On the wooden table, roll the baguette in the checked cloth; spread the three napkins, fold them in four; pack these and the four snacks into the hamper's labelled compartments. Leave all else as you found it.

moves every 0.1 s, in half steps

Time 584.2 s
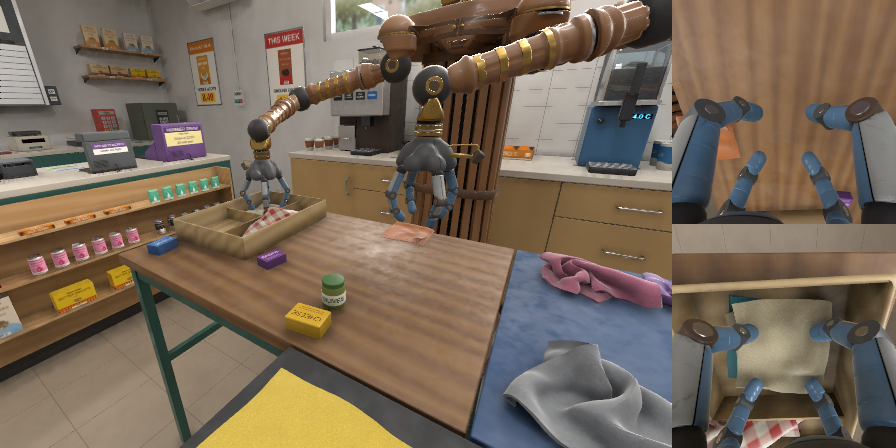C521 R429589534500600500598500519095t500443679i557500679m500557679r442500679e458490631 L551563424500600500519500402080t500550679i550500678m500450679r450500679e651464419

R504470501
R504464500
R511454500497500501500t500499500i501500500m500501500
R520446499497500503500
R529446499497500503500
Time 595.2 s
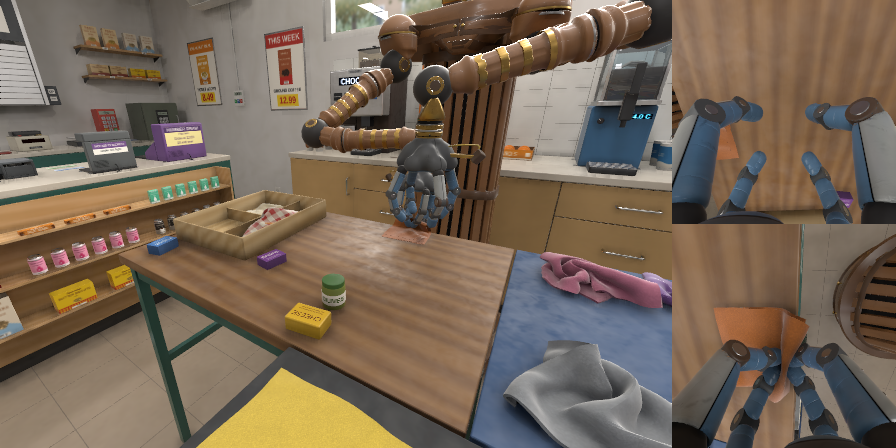C521 R562594488487597480597517518006t500486675i512502674m502512674r489497674e480524550 L551563424500600500519500402080t500550679i550500678m500450679r450500679e651464419

R502500505
hold
hold
hold
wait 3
R499494502
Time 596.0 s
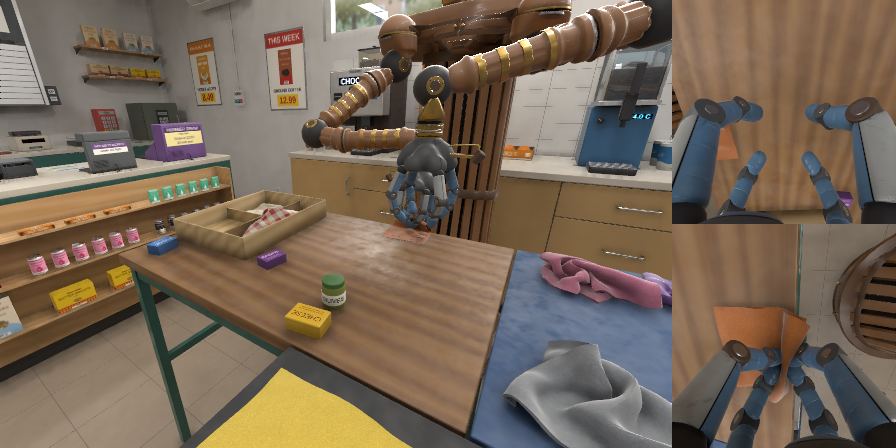C521 R563594489487597480597517518006t500487675i512502675m502512674r489497675e480524551 L551563424500600500519500402080t500550679i550500678m500450679r450500679e651464419

R500488500
R497480497
R496472494
R492462493
R490458492
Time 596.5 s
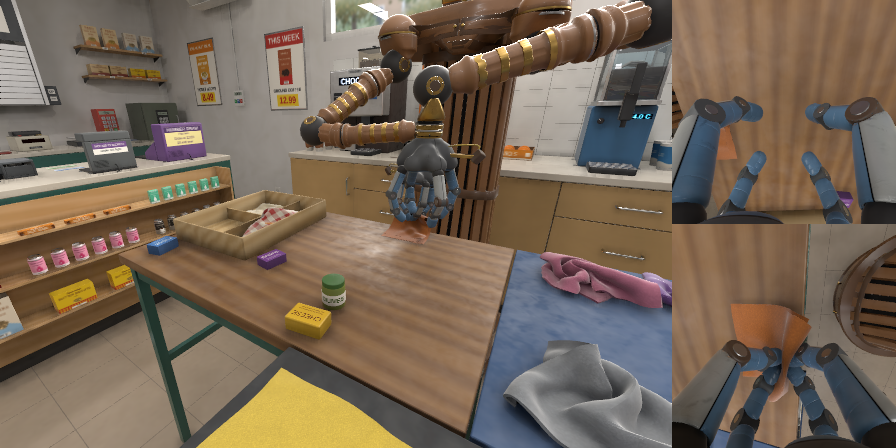C521 R561587487487597480597517518006t500487675i512502675m502512674r489497674e479521549 L551563424500600500519500402080t500550679i550500678m500450679r450500679e651464419

R487454488
R486454488
R480452490
R476450490
R474450490
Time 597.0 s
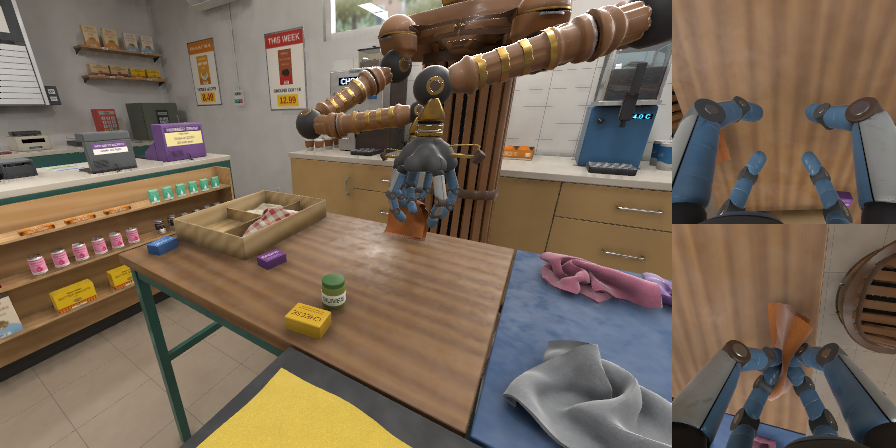C521 R556574484487597480597517518006t500487675i512502675m502512674r489497674e475515548 L551563424500600500519500402080t500550679i550500678m500450679r450500679e651464419

R470452490
R467456491
R464460492502500501500e471446503
R457462494e462426504
R449464497e464440520
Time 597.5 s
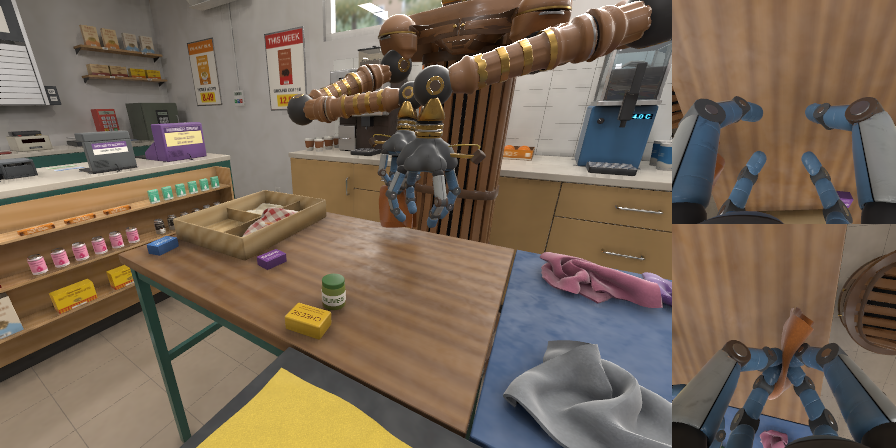C521 R545562481486597480597517518006t500487675i512502675m502512674r489497674e468502550 L551563424500600500519500402080t500550679i550500678m500450679r450500679e651463419

R442464500501500498500
R436464502
R431468505503500499500
R427472505
R427476505503502499500
